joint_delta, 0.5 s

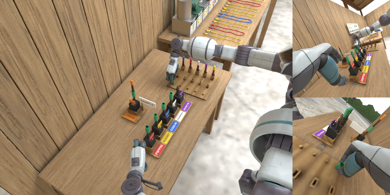R joints 67 37 -46 54 93 -84 -91, 774 -346 41, 0 0 -100, -5 100 0, 7, tips 21 39 154, 23 78 156, 9 54 93. L joints 6 84 -15 116 160 -25 -86, 540 319 215, 22 -52 -83, -59 60 -54, 68, tips 21 -14 153, 30 -102 155, 6 -102 155. Torso joints 520. Base. Camera 150 735 1242, 42 -52 -74, -82 -57 -7

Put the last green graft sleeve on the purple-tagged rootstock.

R503508504519500492516493t502511496i502486495m500500493 L498500501500501500499501t500500500m500500500 B500500500
